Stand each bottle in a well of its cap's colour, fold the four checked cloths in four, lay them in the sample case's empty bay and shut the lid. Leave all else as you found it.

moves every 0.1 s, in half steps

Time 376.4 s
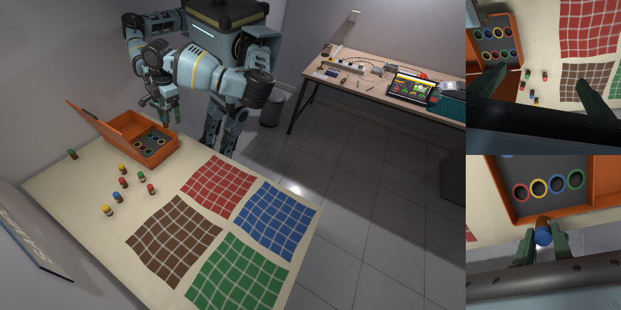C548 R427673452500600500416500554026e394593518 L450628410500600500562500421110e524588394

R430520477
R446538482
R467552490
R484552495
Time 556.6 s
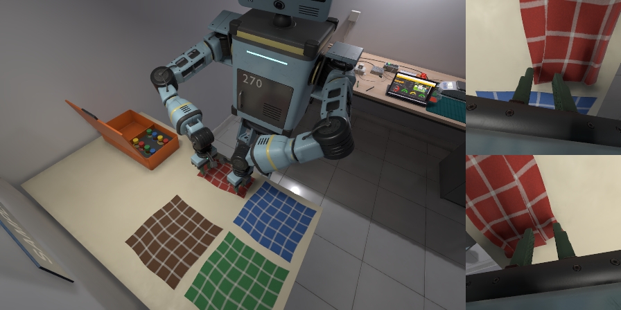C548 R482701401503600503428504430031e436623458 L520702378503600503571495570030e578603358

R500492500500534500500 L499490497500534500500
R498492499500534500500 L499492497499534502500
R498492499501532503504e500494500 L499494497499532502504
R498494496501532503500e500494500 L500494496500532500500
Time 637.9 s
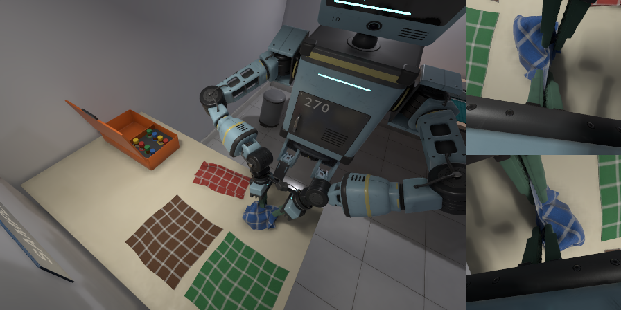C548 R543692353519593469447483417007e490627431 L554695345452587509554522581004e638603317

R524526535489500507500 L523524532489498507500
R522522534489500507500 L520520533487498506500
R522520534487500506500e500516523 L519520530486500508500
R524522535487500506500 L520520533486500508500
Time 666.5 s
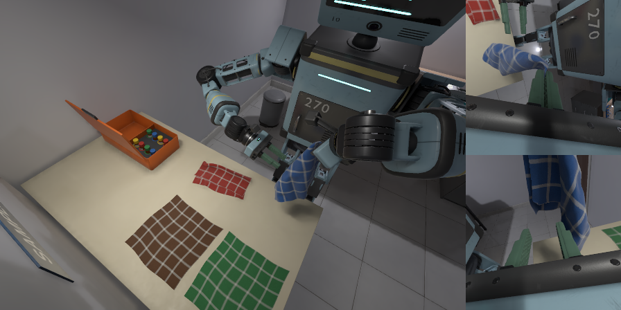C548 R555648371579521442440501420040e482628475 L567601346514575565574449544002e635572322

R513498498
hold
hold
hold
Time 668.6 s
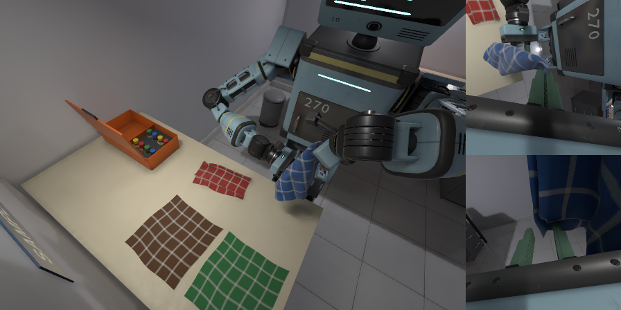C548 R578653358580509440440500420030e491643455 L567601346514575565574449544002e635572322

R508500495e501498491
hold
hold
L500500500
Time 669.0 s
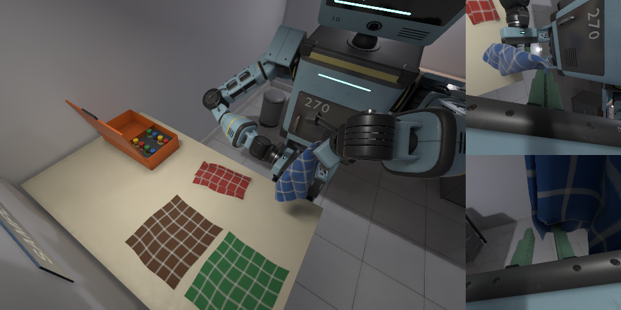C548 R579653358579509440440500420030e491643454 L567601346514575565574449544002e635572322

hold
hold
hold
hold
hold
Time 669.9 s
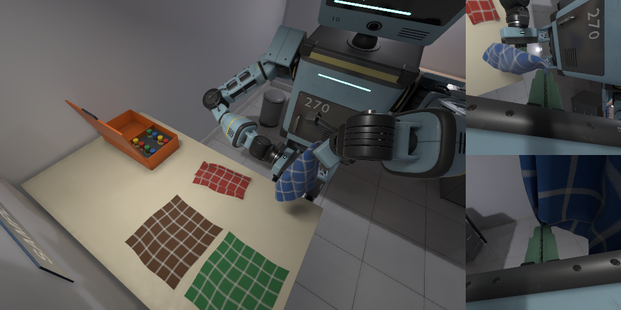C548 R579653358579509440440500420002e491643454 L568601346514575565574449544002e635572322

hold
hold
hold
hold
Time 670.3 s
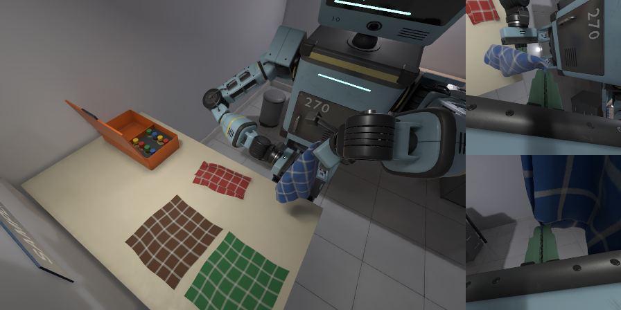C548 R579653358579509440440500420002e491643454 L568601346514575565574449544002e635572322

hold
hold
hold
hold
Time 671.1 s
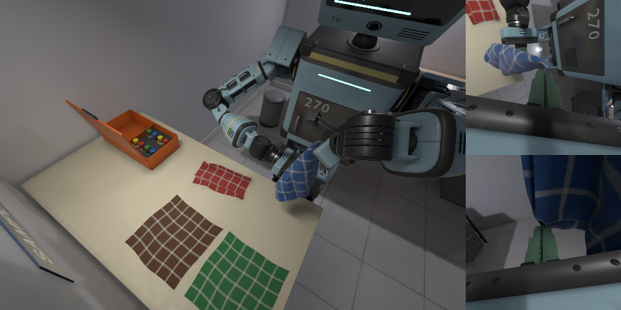C548 R579653358579509440440500420002e491643454 L568601346514575565574449544002e635572322

hold
hold
hold
hold
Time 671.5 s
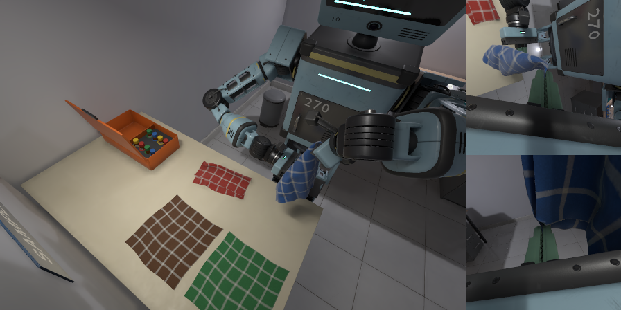C548 R579653358579509440440500420002e491643454 L568601346514575565574449544002e635572322

hold
hold
hold
hold
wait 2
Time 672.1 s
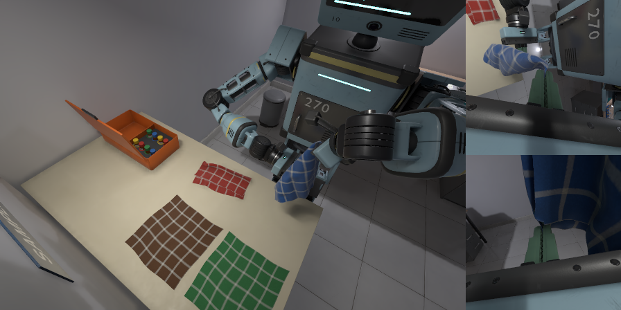C548 R579653358579509440440500420002e491643454 L568601346514575565574449544002e635572322

hold
hold
hold
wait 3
R495500501502500501500 L502500497500494500500
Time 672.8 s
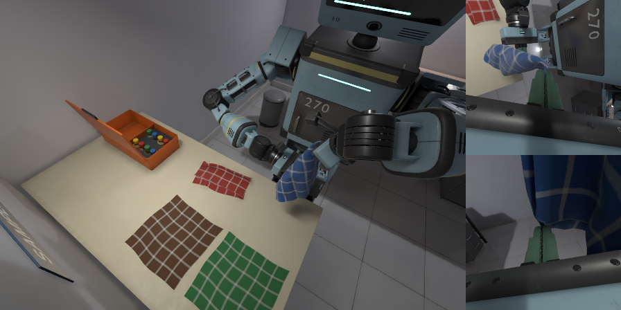C548 R579653358579509440440500420002e491643454 L568601346514575565574449544002e635572322

R491500504504500505500 L505500496497486498500
R486498504507500509500 L507500492495478497500
R484498504508498510500 L508500491492474498500e538482495
R481498505507498511500 L508502491490470497500
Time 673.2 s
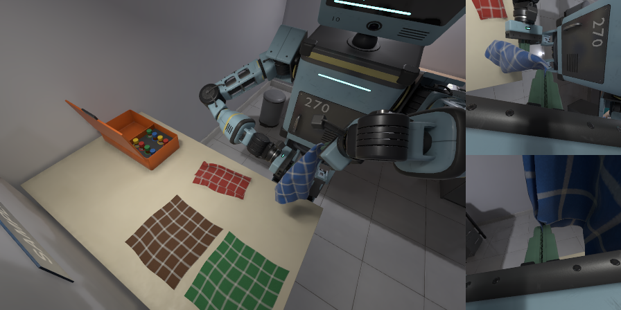C548 R577653359579515441440501420002e487635452 L569601345505577563566449556002e641570320

R480498507507500511500 L508502491490468497500
R480498507509500512500 L507502488490466497500
R478496506509498512500 L507500488490466497500
R479496504509498512500e479440488 L507500488489466496500
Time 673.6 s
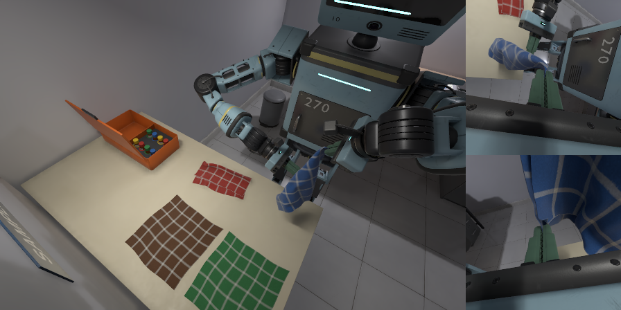C548 R572652360578526443441500420002e482623451 L570601342492582557548453574002e650567319

R480498507509500512500e482438487 L507502488489466496500
R478496506509500512500e487442490 L506502490490466497500
R479494504509500512500e491446492 L506500490490466497500
R481496505509498512500e493450491 L506500490490466497500
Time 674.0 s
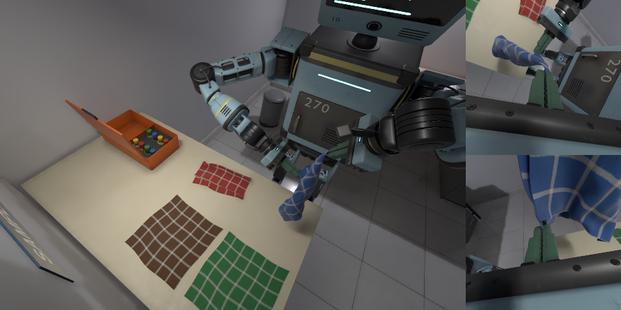C548 R568651361575537445441500420002e479611449 L572602340482586548526458587002e658563320

R481498505510498511500e494452494 L506502490490466494500
R479496504509498512500e496454495 L506502490491466492500
R479494504509500512500 L506502490493466491500
R481494505509500512500 L508506491494466490500
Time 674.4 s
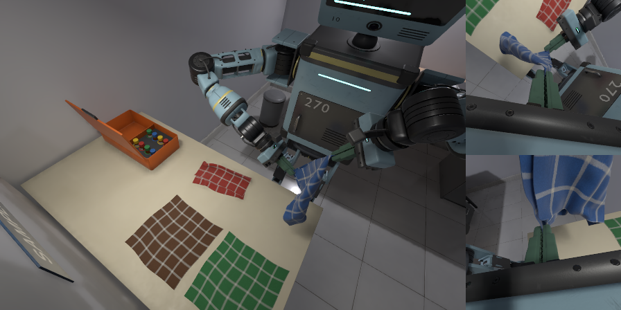C548 R563650362572547448441501419002e478601448 L573602338475590536500462593002e663558322

R480494502509500512500 L508506491494466490500e512474514
R480494502507498511500 L508506491494464490500
R480494502507498511500 L507508492494464490500
R479494504509500512500 L507512492494466490500
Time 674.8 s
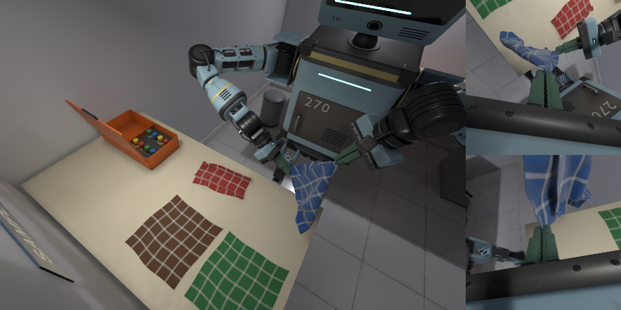C548 R559649363568556452442500419002e478594448 L575604336474593526473467591002e666553324

R480492502509500512500 L507512492494466490500
R480492502509500512500 L506510490494464490500
R480492502509500512500 L507512492494464490500
R480492502509498512500 L507512492493466489500
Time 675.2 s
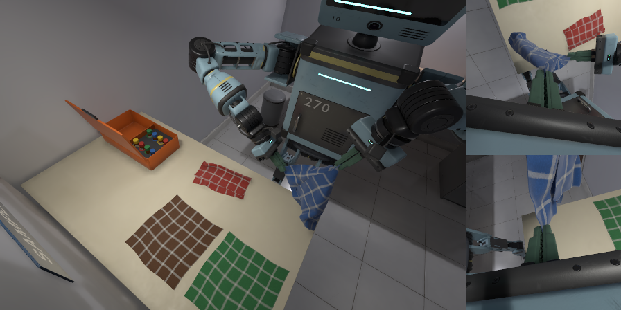C548 R555647364562565456442501419002e478588448 L576606334476596516448474581002e666549327

R483492502509498512500 L506512494494466490500e493472519
R484492500507500511500e504470493 L506512494496466491500
R481492501507500511500 L506512494499466490500
R481492501509498512500 L506512494502466492500
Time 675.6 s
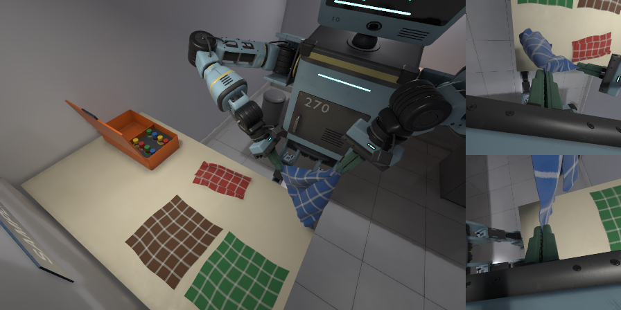C548 R551646364556573461442500418002e479583447 L578609333480598508427480566002e664544331

R482492499509498512500 L506514494502466492500
R484492500509500512500 L506514494502466492500
R483492502509500512500 L505516496502466492500
R481492501509498512500 L505516496504466493500
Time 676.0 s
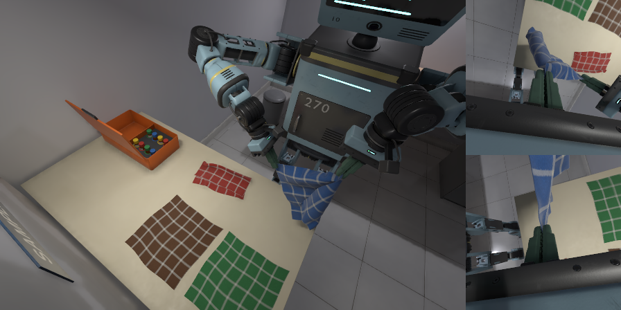C548 R547644364550580466443501418002e480578445 L579612332484599505412484544002e662542332

R482492499507498511500 L505518496504466493500
R485492498506500513500 L505518496504466493500e490508494
R485492498508500514500 L505518496502468492500e491510492
R485492498509500512500 L503518495502468492500
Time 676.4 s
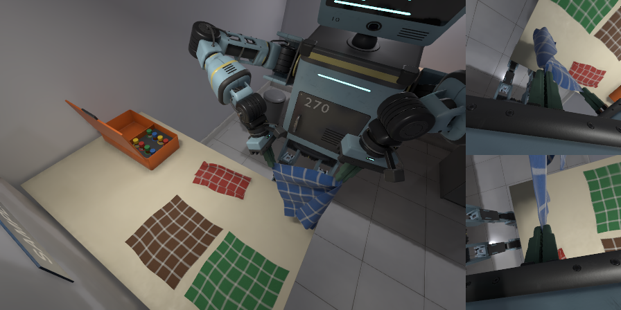C548 R544642364542586471443500418002e481574443 L580616331489599505403488520002e660543332

R485490498509498512500 L502516497502466492500e485504498
R485492498509498512500 L501520498504466493500e492512490
R485492498507500511500 L500520500505466496500e492510493
R488492497507500511500 L500520500504466498500
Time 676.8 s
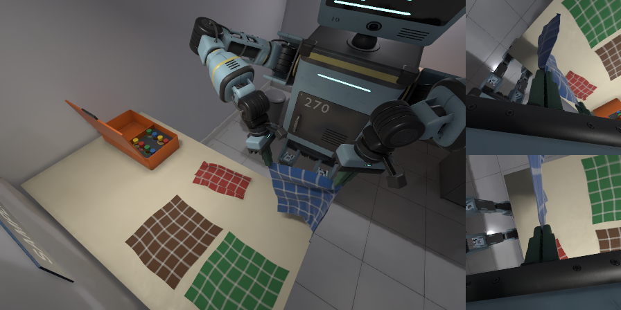C548 R541640363535591477444501417002e484570440 L580621330492600505400493495002e658545331

R486490496507498511500 L500518500504468498500
R488494497508498510500 L502522501505468499500e498510492
R487492495506500510500 L500520500505466499500e502518485
R487492495506500510500e513480487 L500520500505466499500
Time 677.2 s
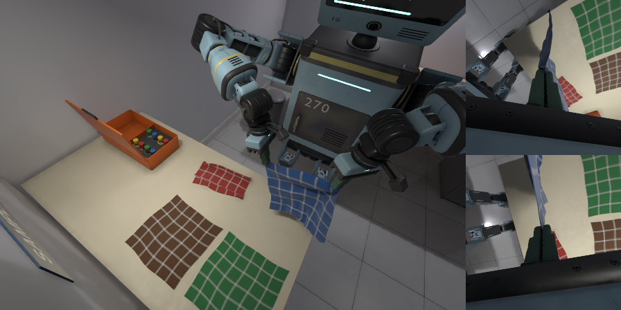C548 R538639363527595482444501417002e486567437 L580625330492599507405495470002e657546329

R489490496507498511500 L498518499504466500500
R488490497507498511500 L498518499503466499500e499508495
R488492497507500511500 L500524500504468498500e501518487
R487494495507500509500 L500522500505468499500e502516489
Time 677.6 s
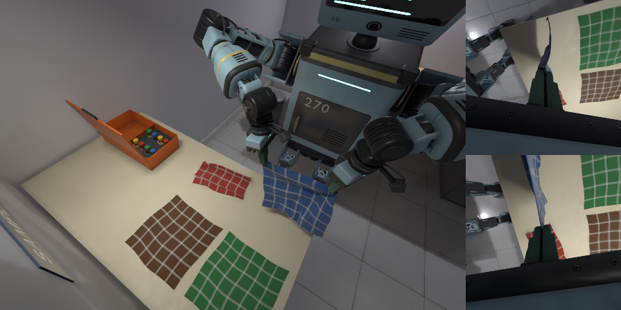C548 R535637362520597487445500417002e489563434 L580629330491599508415497447002e656549328

R490492494507498509500 L500520500504468500500
R491492495507498509500 L500518500503474499500
R492496498505500508500 L500518500503478499500
R494496499503500506500 L500512500503484499500
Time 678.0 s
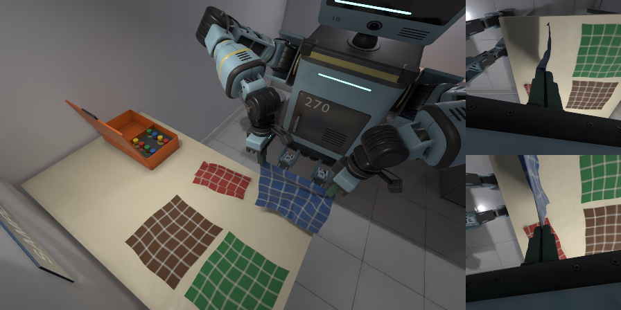C548 R533635361514599492445501416002e491561431 L580633330490599509428499431002e656550327

R497496498 L500508500501488498500
R498498499501500503500
L500500500500498500500
hold
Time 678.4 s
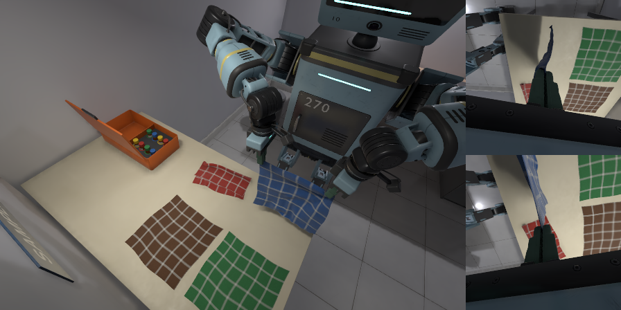C548 R533635360512599492445500416002e492561431 L579634330490599509432500427002e656550327

hold
hold
hold
hold
hold
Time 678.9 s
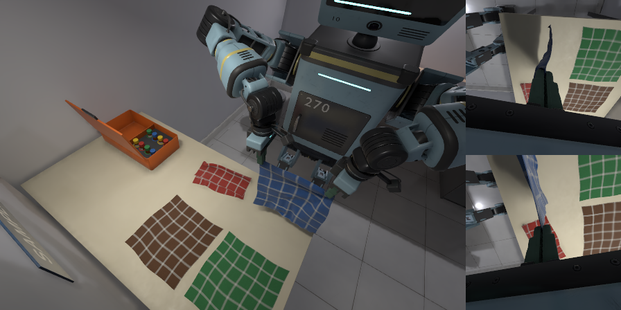C548 R533635360512599492445500416002e492561431 L580634330490599509432500427002e656550327

R495502492 L495502492
R490506482 L490504482
R483512474 L482510475
R480516467 L478516471e483526485
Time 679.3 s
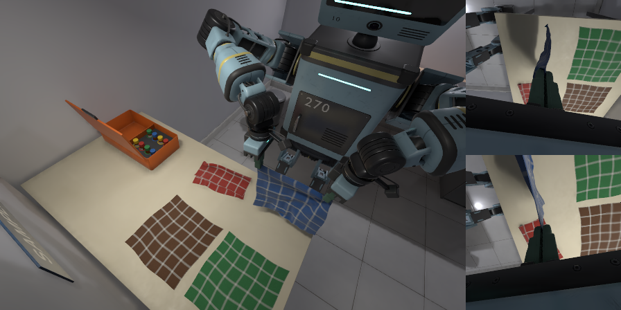C548 R531636357512599493445500416002e492562429 L577635327490599509432500427002e654551326

R480522467 L477524468e484538479
R482528468 L480530467e483538481
R485534475 L483532474
R489540484 L488540481
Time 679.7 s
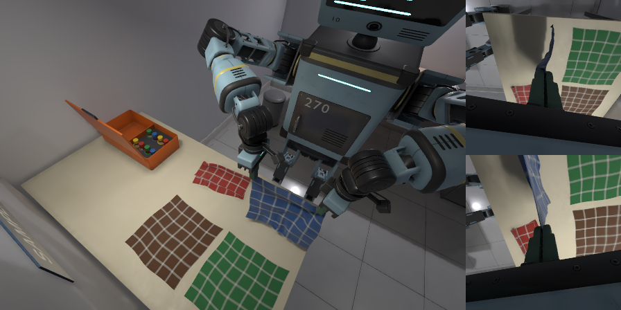C548 R527643350512599493445501416002e493567424 L573643320490599509432500427002e650559323

R498542499e502514489 L497540498
R508540514 L508540514
R516536524 L516538524e508516491
R519538527 L520538526e513526487
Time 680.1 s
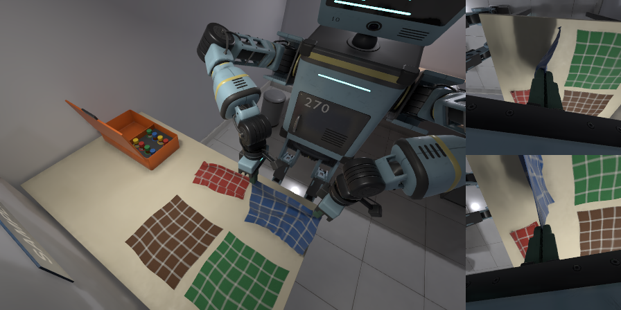C548 R529652353512599492445500416002e492570423 L575652323490599509432500427002e649563321

R519536527 L519536527e511520490
R516532528 L517532526
R517536531 L518536529
R519532530 L519534530
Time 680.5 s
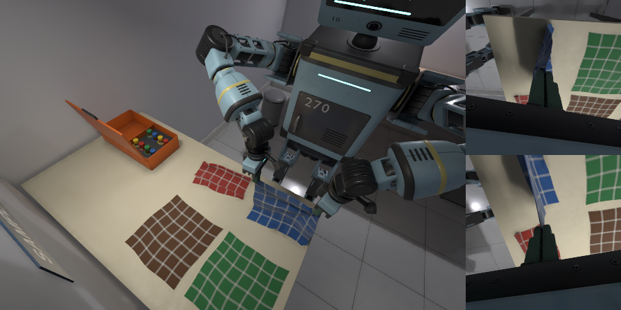C548 R533659359512599492445500416002e491572423 L578659330490599509432500427002e650566320

R519530530 L520532528
R519532530 L520532528
R519532530 L519532530
R520530533e491524504 L521532531e501514494
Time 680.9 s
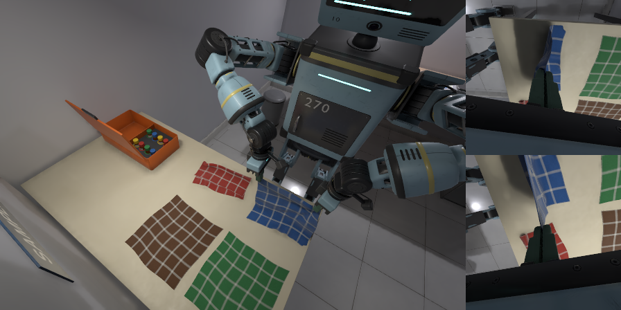C548 R537666366512599492445500416002e490574424 L583666336490599509432499427002e650567319

R520530533 L521530531e509524489
R521530531 L521530531e512532488
R519530530e492526502 L519530530e510536487
R518534529e488542505 L517534526e510542487
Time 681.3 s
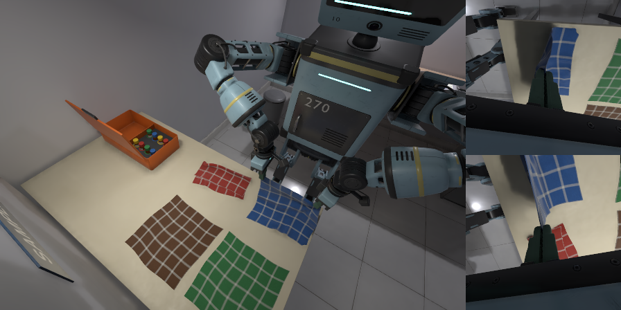C548 R541673373512599493445500416002e489579424 L587673343490599509432500427002e652573317

R515542525505500496500 L515542523506500497500e506552485
R510540515509500493500 L508540514510500494500e501546491
R501542503514498492500 L502542501512500491500
R492536486515498490500 L491536488515500490500
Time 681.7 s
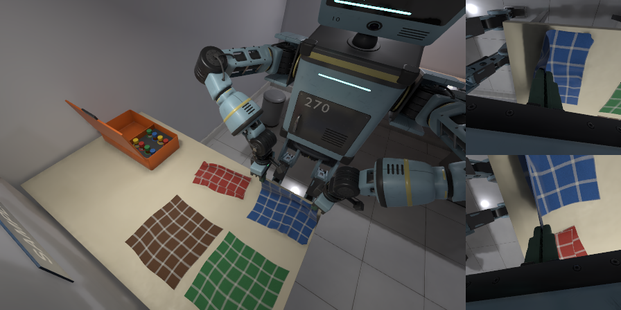C548 R543681375516599498446507416002e488587423 L589681345494599515432507427002e651583315

R485534477516500489500 L485532477515498490500
R483530474515500490500 L483530474514498492500
R481530473514500492500 L481530473514500492500
R483530474513500494500 L481530473512500491500
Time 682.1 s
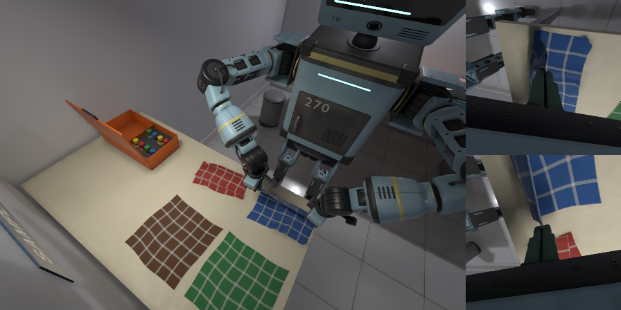C548 R539689369524596511447522418002e490595419 L585689339501596527433521429002e648592314

R482530475511500493500 L483530474512500491500
R482528475511500493500 L483528474511500493500
R485526477510500494500 L485524477509500493500
R490520482508500495500 L488518481508500495500
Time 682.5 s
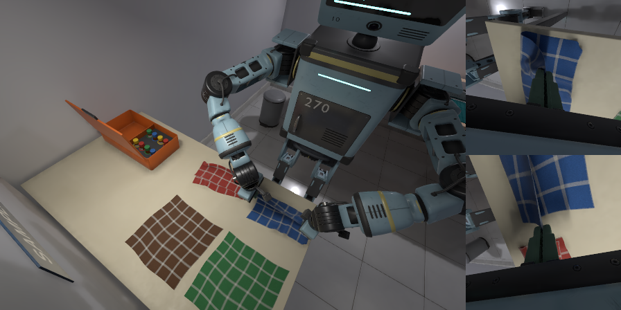C548 R536695364529594519448531420002e493603415 L581694334506594535434530431002e643601316

R490514485506500497500 L492514486506500497500
R493510491505500496500 L493512491504500498500
R496506495 L496506495
L498502499501500498500
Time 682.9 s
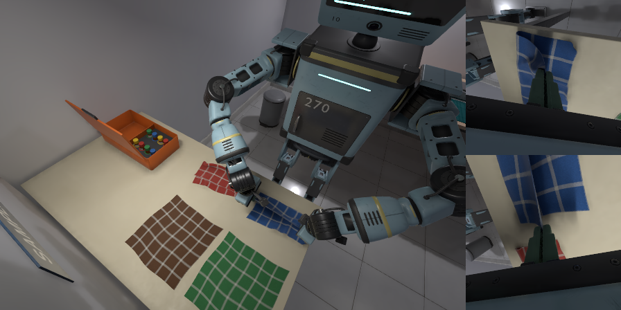C548 R534697362531593521449535421002e495607413 L580696332508592537435533432002e640604317

hold
hold
hold
R502496501 L502498501
R505484503499500502500 L505494503497500501500
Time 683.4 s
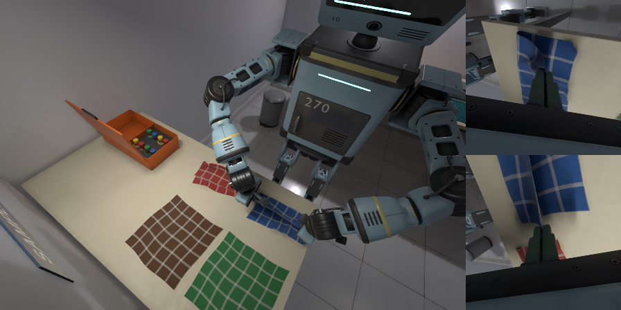C548 R535696362531593521449534421002e495607413 L580696332508592537435533432002e640604317

R509472505495500504500e492468502 L509490505494500503500
R513458505492500505500 L511486509492500505500
R514452504491500507500 L513484510491500507500
R511458497489500507500 L513484505489500507500
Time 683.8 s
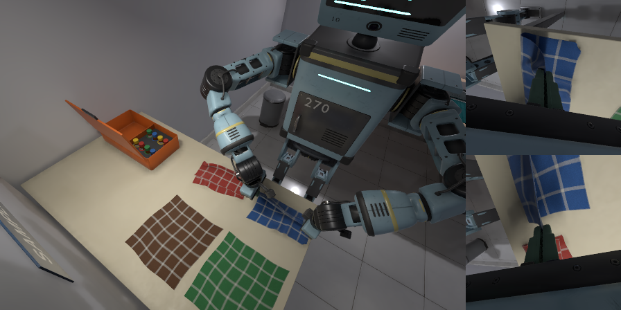C548 R537687363526595515448527419002e492599415 L583693334504595531433526430002e644600315

R510472494490500506500 L512490500490500506500
R505488491 L508498495
R499502486503500499500 L503504490503500499500
R494516475508500495500 L501510482508500495500
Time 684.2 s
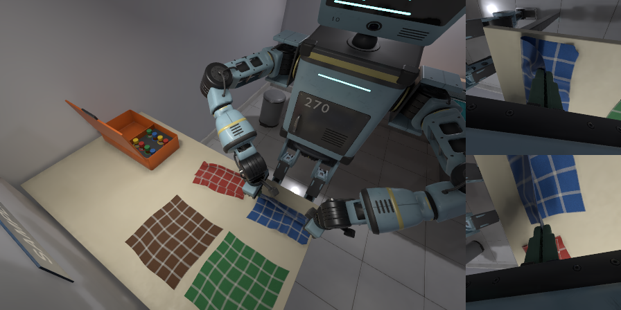C548 R538685360525596513447525419002e493596415 L584693332503596530433524430002e647597315

R489526468509500493500 L498514476509500493500
R487530471509500496500 L495516476509500493500
R487528474509500496500 L495518481508500495500
R488530477508500495500 L496518484508500495500
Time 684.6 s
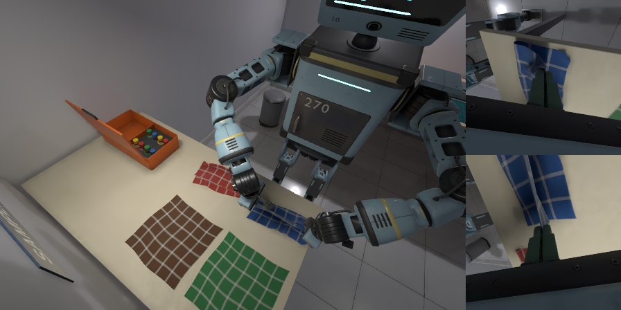C548 R535691354529594519449533421002e498604409 L583696327507593535434531431002e644603315

R489532480508500495500 L494520487508500495500
R490532485508500495500e528528480 L493520489508500495500
R491530488508500495500 L494520490506500494500
R494528490506500497500 L497518494506500494500
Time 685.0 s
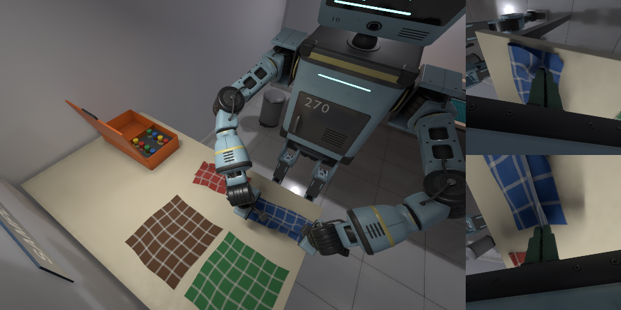C548 R533698350533591525450539423002e504611405 L582701325510591540435537433002e640608317

R497526494504500498500 L499518495505500496500
R498522496504500498500 L498516496504500498500
R498518499 L498514496504500498500
R500516500503500499500 L499512497
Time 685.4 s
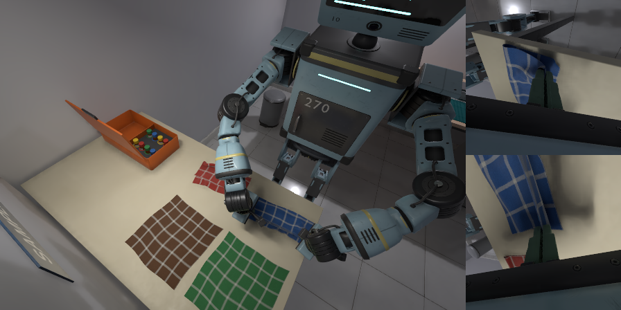C548 R533703350534590527450541424002e508616403 L581704324512589543436540434002e637613319

R498512499 L498510499
R498510499501500498500 L500506500501500498500
R500506500 L502506501
hold
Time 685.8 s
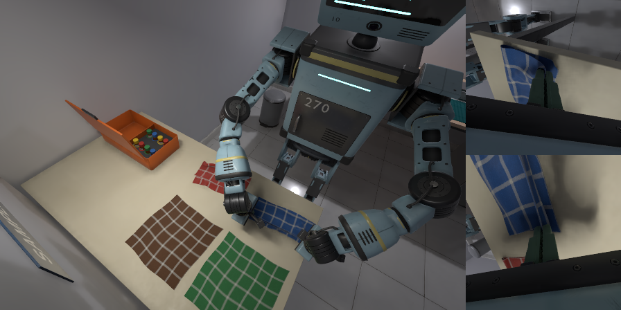C548 R533705350535590527451542424002e509619402 L581705324513589544436541435002e635614320

hold
hold
R499500502502500501522 L500500500502500501522
hold
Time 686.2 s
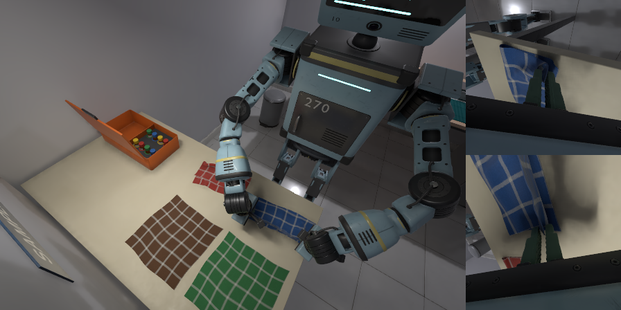C548 R533705350535590528451543424016e509619402 L581705324512589544436541435015e636614320

hold
hold
R499492497 L498492496
R496478491 L497480494
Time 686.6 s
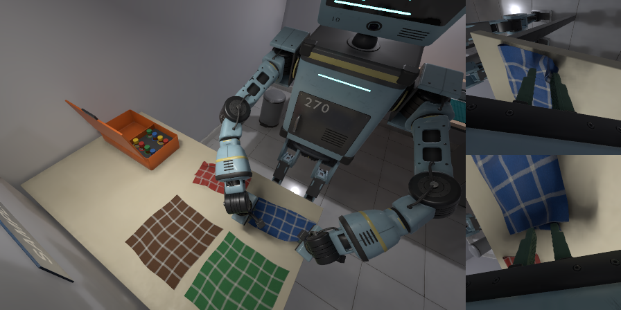C548 R532703349535590528451543424024e509618402 L581704324512589544436541435024e636614320

R494464487498502499507 L494464490498500499506
R494454487497506501500 L491454488497502501500
R497456494494512506500e470456512 L489454487495508504500
R504468500489522510500e459450522 L494466490492518509500
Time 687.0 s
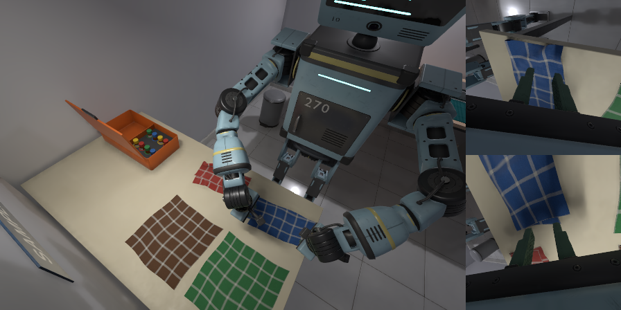C548 R532694347534592522444538426031e506612403 L579695321512590541433538437030e636608319

R518478508486528512503 L496476491487524513504
R527480513484530511500 L496478491486526515500
R534482520484530511500 L496480491487526513500
R540486523486530512500 L496482491487526513500
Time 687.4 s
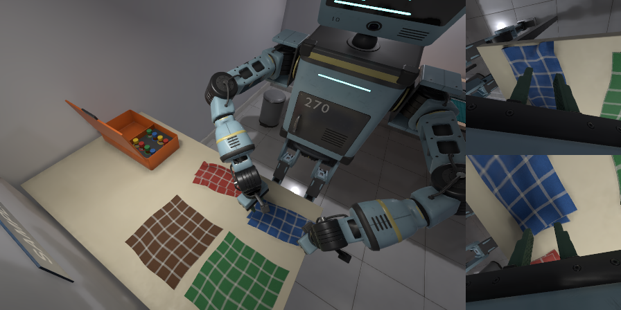C548 R537691350529596507428526436034e497602410 L579691319510594531420526447034e639603317

R544486524486530512503 L495484492486526512503
R546488525486530512500 L497486494486526512500
R547490523486530512500e499474502 L496488495487526513500
R548492521487530511500e500494500 L496490495487524513500
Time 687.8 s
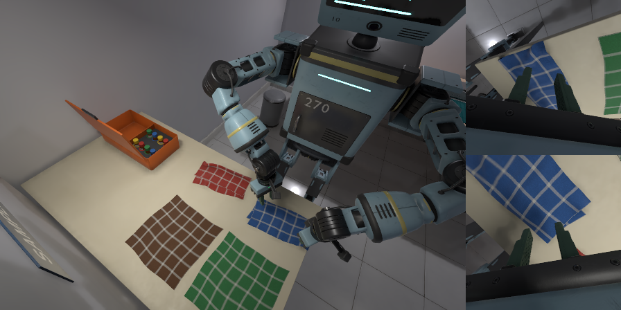C548 R548688356518598489412511454037e496593411 L578688318504598519407511464037e642598316

R545494515485530510503e507498492 L495494497487524513503
R540494507484530511500 L493496496487526513500e511480497
R540496503487532511500 L497498498489528510500
R538500499492534505500 L498500499494528506500
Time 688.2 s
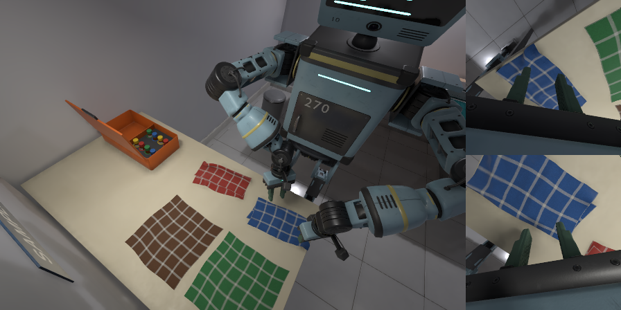C548 R557687358506597477403500474040e499592408 L577687317499599510402501483040e644595315

R540502496497536501500 L499502502498530503500
R544504493500536500500 L498504503500532500500
R547504488497536501503 L499504506500532500503
R549506487497536501500e546518465 L498506508500532500500
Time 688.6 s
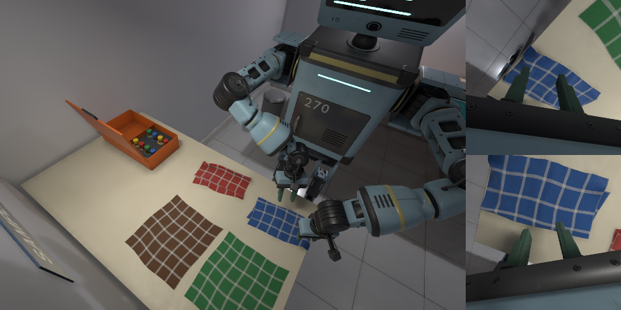C548 R565688356501597475400500498040e505597401 L576688318500600510400500503043e643595315

R550508486497536501504 L499508509500532500500
R553510480497534501500 L498510508500530500500
R554514479498534499500 L499514509500530500500
R554512476498534499500 L498514511500530500500
